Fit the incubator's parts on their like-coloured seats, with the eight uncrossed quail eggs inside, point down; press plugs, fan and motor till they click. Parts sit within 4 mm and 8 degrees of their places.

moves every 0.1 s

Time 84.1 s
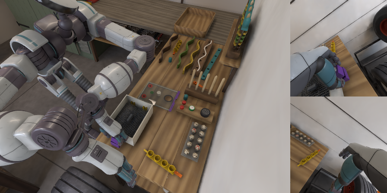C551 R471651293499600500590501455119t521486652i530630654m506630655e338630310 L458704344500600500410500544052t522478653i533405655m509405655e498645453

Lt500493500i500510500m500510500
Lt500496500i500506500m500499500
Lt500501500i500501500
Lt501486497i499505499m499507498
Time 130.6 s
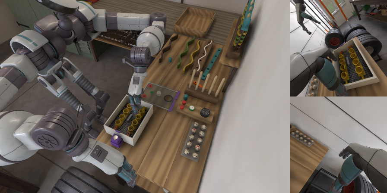C551 R471651293499600500590501455119t521486652i530630654m506630655e338630310 L490686394515599496524500597081t521511652i521373653m509446593e521646530

L525483549501485502500e494488553
L529486548501485502500e491492551
L533491547501486502500e489494551
L535495546500487503500e487497551
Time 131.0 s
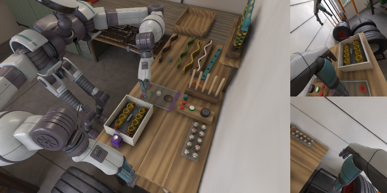C551 R471651293499600500590501455119t521486652i530630654m506630655e338629310 L502680414513599499503501600082t521511653i521373653m509446593e517643552

Re500499501 L538499544500488503500e485499548
L540501542500488502500e484500543
L541503540501489501500e484500539
L542507540501489501500e484502535
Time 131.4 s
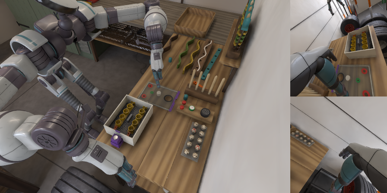C551 R471651293499600500590501455119t521486652i530630654m506630655e338629310 L518681432509600500486501599082t521511653i521373653m509446593e511643571

L543508538500490501500e484502532
L544510537500490502500e484503531
L545510537500490501500e485502526
L544510537500490501500e485502525
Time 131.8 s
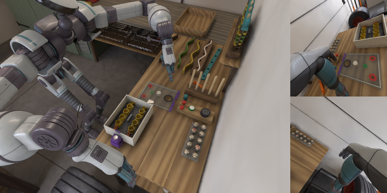C551 R471651293499600500590501455119t521486652i530630654m506630655e338629310 L536684447507600501472501596082t521511653i521373653m509446593e505644584

L544510537500491501500e487502520
L544510535500490501500e488503518
L547512529499490501500e493503510
L550515520499489501500e500502500
